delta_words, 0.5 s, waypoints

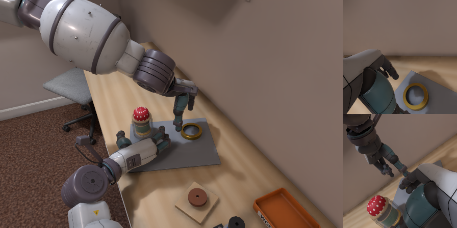R -103 502 531, -7 32 94, 100 0 7, 105, tips 21 -5 154, 30 121 155, 6 121 154. L 34 486 598, 7 100 1, -39 3 -92, 58, tips 21 -4 153, 21 -111 155, 9 -54 92. Camera 570, -1 63 78, 100 2 0

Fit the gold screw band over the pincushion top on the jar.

R right 0 tipaway 0 open 1t500500500i500500500m500500500 L right 21 down 16 cw 6 tipleft 4 open 1t500501500i500500500m500500500
